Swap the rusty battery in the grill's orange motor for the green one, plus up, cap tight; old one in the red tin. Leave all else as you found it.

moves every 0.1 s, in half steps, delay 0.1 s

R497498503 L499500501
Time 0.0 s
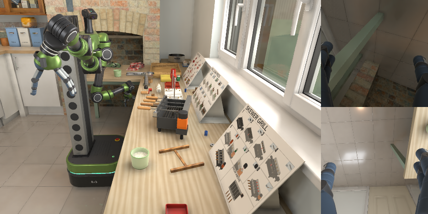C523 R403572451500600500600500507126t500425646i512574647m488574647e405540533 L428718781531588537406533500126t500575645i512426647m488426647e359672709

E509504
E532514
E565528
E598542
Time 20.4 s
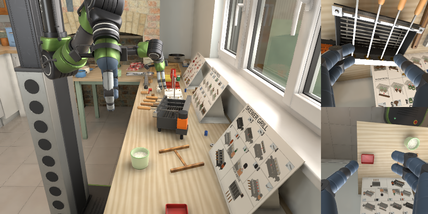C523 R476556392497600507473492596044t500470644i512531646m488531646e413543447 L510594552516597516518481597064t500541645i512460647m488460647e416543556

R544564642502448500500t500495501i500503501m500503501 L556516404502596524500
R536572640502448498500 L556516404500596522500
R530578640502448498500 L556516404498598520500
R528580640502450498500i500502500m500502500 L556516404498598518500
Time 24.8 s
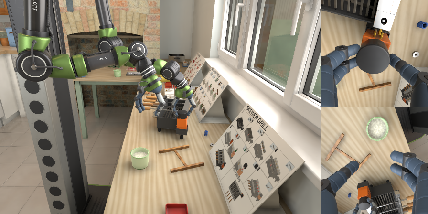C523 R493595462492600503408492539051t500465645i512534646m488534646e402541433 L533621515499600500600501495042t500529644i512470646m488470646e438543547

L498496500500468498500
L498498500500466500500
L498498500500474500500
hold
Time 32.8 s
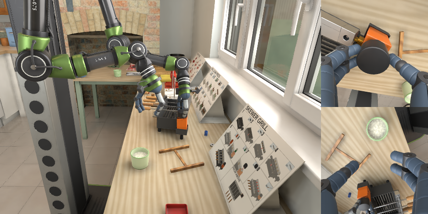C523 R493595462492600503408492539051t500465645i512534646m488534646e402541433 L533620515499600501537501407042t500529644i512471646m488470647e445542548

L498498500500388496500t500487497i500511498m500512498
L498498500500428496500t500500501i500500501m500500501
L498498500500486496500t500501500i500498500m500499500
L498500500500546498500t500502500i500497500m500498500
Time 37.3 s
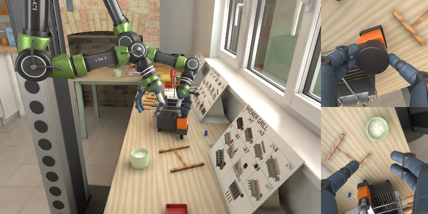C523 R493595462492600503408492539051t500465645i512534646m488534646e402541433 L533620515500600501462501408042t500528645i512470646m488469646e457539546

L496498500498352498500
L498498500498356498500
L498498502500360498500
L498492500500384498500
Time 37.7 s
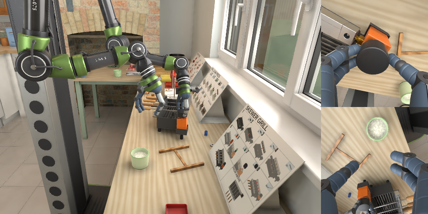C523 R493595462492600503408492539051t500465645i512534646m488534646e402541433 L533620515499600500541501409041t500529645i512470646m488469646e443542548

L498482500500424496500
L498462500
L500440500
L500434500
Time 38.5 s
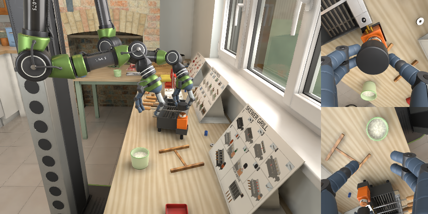C523 R493595462492600503408492539051t500465645i512534646m488534646e402541433 L533609515500600500576500434041t500528644i512470646m488469646e437543549

hold
R510504516500498500500t500501500i500499500m500499500 L504490514500498500500
R524508534500494500500 L514482532500492500500
R544516562500490500500 L530470558498486500500t500475492
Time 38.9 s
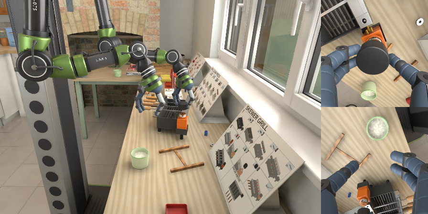C523 R494595463492600503408492539051t500466645i512534646m488534646e402542433 L533608516500600500576500435041t500528644i512470646m488469646e437543549

R562524584500486500500 L542460580500480500500
R576528604500484500500 L552450598500476500500
R582530614500482500500 L556444608500472500500
R586532620500482500500 L560440614500470500500
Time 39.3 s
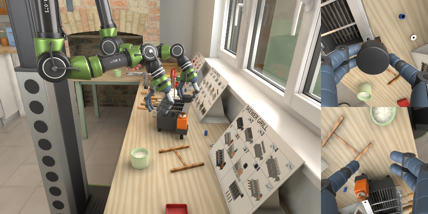C523 R506600479492600502405491531050t500466645i512533647m488533647e419544440 L542601531500600499584500445041t500529645i512471646m488469646e441543550

R586532622502482500500 L560440616500470500500
R588532622502482500500 L556442610502472500500
R586530620502482500500 L550448600502474500500
R582530614502482498500 L538458578502480500500
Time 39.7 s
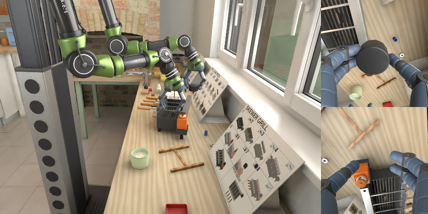C523 R521605498491600501403491521050t500466645i512533647m488533647e437542452 L551592549500600499591500459041t500529645i512471646m488469646e449541552

R576526604502482498500 L528468556500484500500
R560520582502486498500 L516480532
R542514560502490498500
R524508534
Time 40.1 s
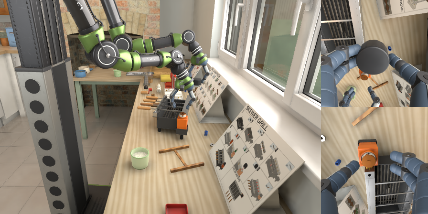C523 R532609513491600501401491512050t500466645i512533647m488533647e451536464 L555588556500600499594500466041t500529645i512471646m488469646e453540554

L498496498502500498500
hold
R498498500500500500500
R498498498
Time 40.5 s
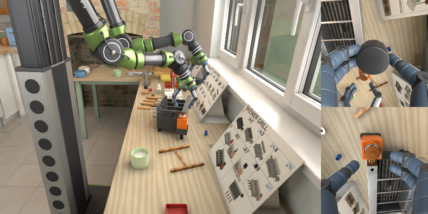C523 R533610515491600501401491511050t500466645i512533647m488533647e453535466 L555588556500600500594500466041t500529645i512471646m488469646e453540554

hold
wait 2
R498498496
hold
L498498496
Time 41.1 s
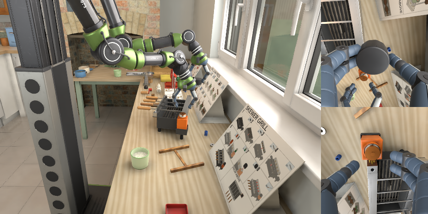C523 R533610515491600501401491511050t500466645i512533647m488533647e453535466 L556588556500600500594500466041t500529645i512471646m488469646e453540554

hold
hold
hold
R498514498t500503500i500497500m500497500
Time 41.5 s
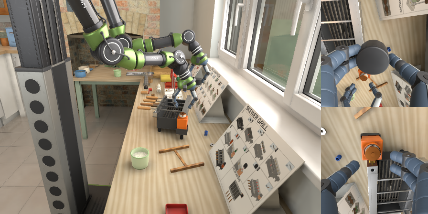C523 R533610515491600501401491511050t500466645i512533647m488533647e453535465 L556588556500600500594500466041t500529645i512471646m488469646e453540554

R498530498
R498544498
R498548500t500504500i500497500m500497500
R498546498t500501500i500499500m500499500
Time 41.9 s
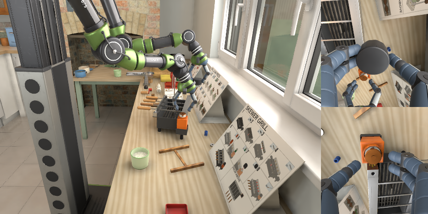C523 R533615515491600501401491511045t500469645i512531647m488531647e454534466 L556588556500600500594500466041t500529645i512471646m488469646e453540554

R498538500
R498524498t500499500
R498512498t500499500
hold
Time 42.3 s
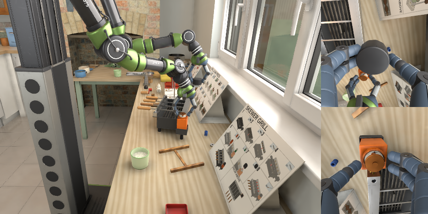C523 R533621515491600501401491511043t500470645i512530647m488530647e456533468 L556588556500600500594500466041t500529645i512471646m488469646e453540554

Rt500504500i500496500m500496500
Rt500512500i500488500m500488500
Rt500506500i500495500m500495500
Rt500504499i500497499m500497499
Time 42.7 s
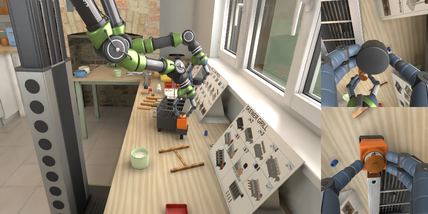C523 R533621515491600501401491511029t500476646i512523647m488522647e456533468 L556588556500600500594500466041t500529645i512471646m488469646e453540554

Rt500505498i500496499m500496499
Rt500508498i500494499m500494499
R496496498t500508498i500493499m500494499
R498480498t500508498m500495499
R498460498t500509497i500492498m500494498
R498440498m500493498
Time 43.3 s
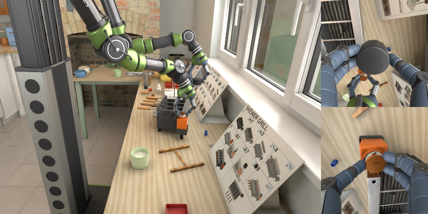C523 R533620515491600501401491511025t500479645i512522647m488521646e455534467 L556588556500600500594500466041t500529645i512471646m488469646e453540554

R498426498t500510497i500491497
R498414500
R498408498
R498416498
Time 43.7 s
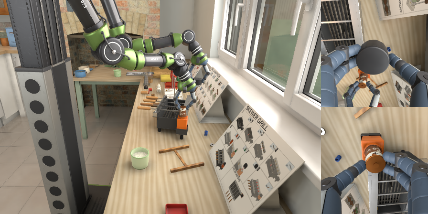C523 R534610515491600501401491511025t500479645i512521646m488521646e453535466 L556588556500600500594500466041t500529645i512471646m488469646e453540554

R498430498
R498454498
hold
hold
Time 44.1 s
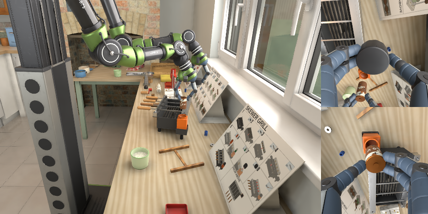C523 R534598515491600501401491511025t500479645i512521646m488521646e452536464 L556588556500600500594500466041t500529645i512471646m488469646e453540554

hold
hold
R496502478500504500500
R494508454500510500500
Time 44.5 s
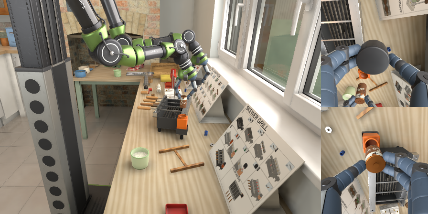C523 R533598515491600501401491512025t500479645i512521646m488521646e452536464 L556588556500600500594500466041t500529645i512471646m488469646e453540554

R490518418500518500500
R486524392500524500500
R484530366500530500500
R482532354500532500500
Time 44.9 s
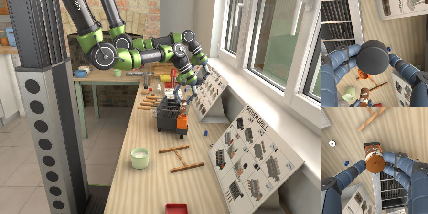C523 R532601502491600502403491521025t500479645i512521646m488521646e448538459 L556588556500600500594500466041t500529645i512471646m488469646e453540554

R482532348500534500500 Lt500476492m500524492
R480534346500534500500
R480534344498534500500
R480534344498534500500
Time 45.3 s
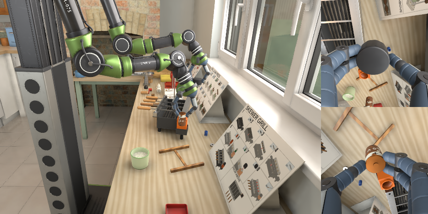C523 R530606478491600504408491539025t500479645i512521646m488521646e440542450 L556588556500600500594500466041t500529645i512471646m488470646e453540554

R482534346498534500500
R482534346498536498500
R482536346498536498500
R480536346498536500500
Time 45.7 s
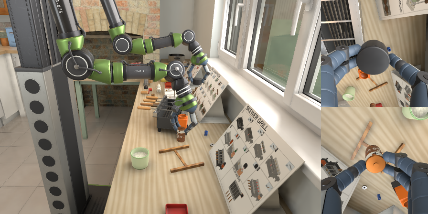C523 R527613450493600505419491558025t500479645i512521646m488521646e432543443 L556588556500600500594500466041t500529645i512471646m488470646e453540554

R482534346500534500500
R482534346498534500500
R482534346498534500500
R480534346498534500500
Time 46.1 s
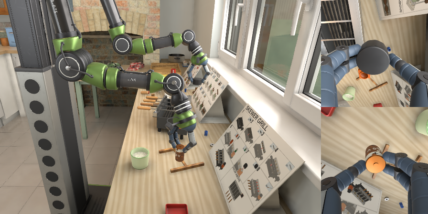C523 R524618428493600507430490571025t500479645i512521646m488521646e431543441 L556588556500600500594500466041t500529645i512471646m488470646e453540554

R482534346498534500500
R482534346498534500500
R484532352498532498500
R484530364498530500500
